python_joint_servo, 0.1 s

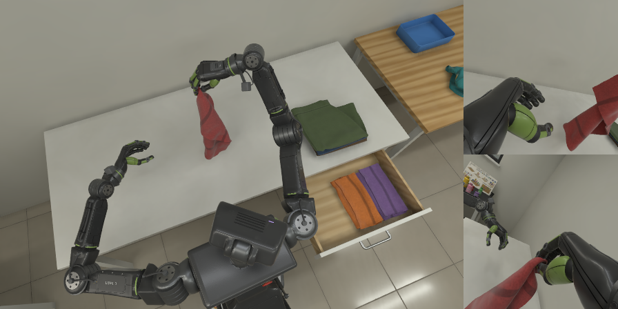R joints 98 21 -33 58 95 -89 -25, 560 -90 1285, 14 42 -90, 32 84 44, 0, tips 14 50 120, 23 57 126, 3 57 125, -13 51 121, -28 53 109. L joints 58 63 -49 105 104 -34 46, 533 165 1078, 4 -91 -42, -100 0 -9, 41, tips 15 -19 125, 21 -75 126, 4 -75 125, -12 -76 121, -28 -78 110. Torso joints 375. Base. Camera -53 37 2066, 40 -15 -90, -40 -92 -2
right.servo_j([1.704, 0.363, -0.580, 1.016, 1.665, -1.553, -0.441])
right.gripper.move(0.000)
right.move_thumb(0.014, 0.050, 0.120)
right.move_index(0.023, 0.057, 0.126)
right.move_middle(0.003, 0.057, 0.125)
right.move_ring(-0.013, 0.051, 0.121)
right.move_little(-0.028, 0.053, 0.109)
left.servo_j([1.020, 1.107, -0.851, 1.824, 1.821, -0.601, 0.794])
left.gripper.move(0.041)
left.move_thumb(0.015, -0.019, 0.125)
left.move_index(0.021, -0.075, 0.126)
left.move_middle(0.004, -0.075, 0.125)
left.move_ring(-0.012, -0.076, 0.121)
left.move_little(-0.028, -0.078, 0.110)
torso.move(0.375)
base.move(0.000, 0.000, 0.000)

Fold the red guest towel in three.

right.servo_j([1.705, 0.363, -0.579, 1.014, 1.666, -1.555, -0.442])
right.move_thumb(0.020, 0.078, 0.102)
right.move_index(0.019, 0.034, 0.115)
right.move_middle(0.005, 0.046, 0.120)
right.move_ring(-0.013, 0.052, 0.121)
right.move_little(-0.028, 0.054, 0.109)
left.gripper.move(0.042)
left.move_thumb(0.015, -0.018, 0.125)
base.move(-0.001, 0.000, 0.001)
